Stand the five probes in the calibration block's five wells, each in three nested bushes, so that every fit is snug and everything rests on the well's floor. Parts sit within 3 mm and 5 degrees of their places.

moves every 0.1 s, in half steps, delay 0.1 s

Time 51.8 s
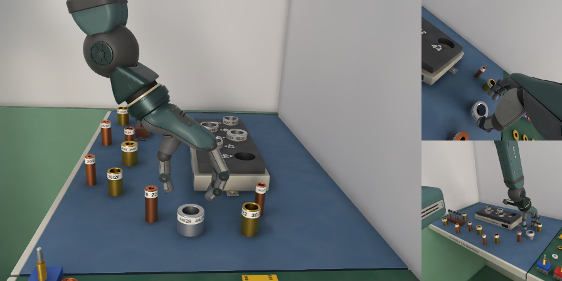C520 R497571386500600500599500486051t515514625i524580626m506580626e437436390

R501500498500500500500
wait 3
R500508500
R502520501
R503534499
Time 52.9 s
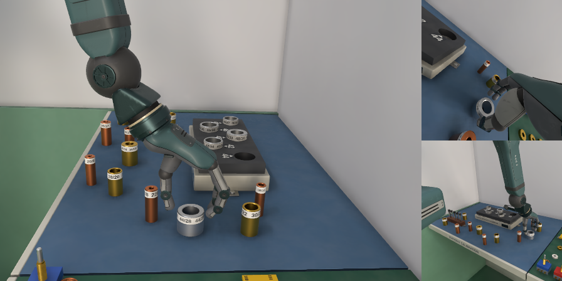C520 R498579386500600500599500486051t515514625i524580626m506580626e440444390

hold
R500500500
Rt500505500i500495500m500494500
hold
Rt500505500i500495500m500494500
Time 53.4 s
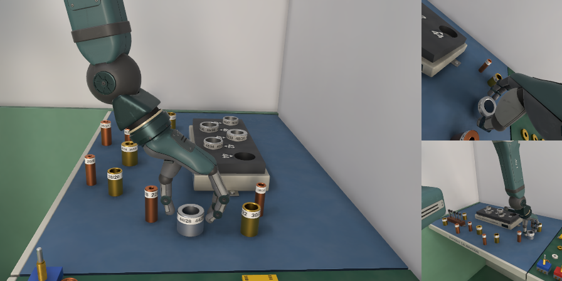C520 R498580386500600500599500486047t515516625i524578626m506577626e440444390

Rt500505500i500494500m500494500
Rt500505500i500494500m500499500
Rt500499500i500494500
Rt500503499i500499499m500497499
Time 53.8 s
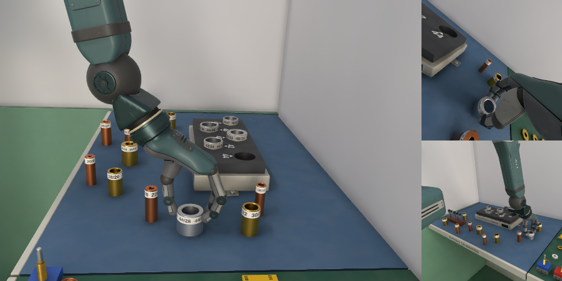C520 R498580386500600500599500486039t515519625i524572626m506574626e440444390

Rt501507498i499498499m500494498
Rt501506499i499499499m500496499
Rt500506499
hold
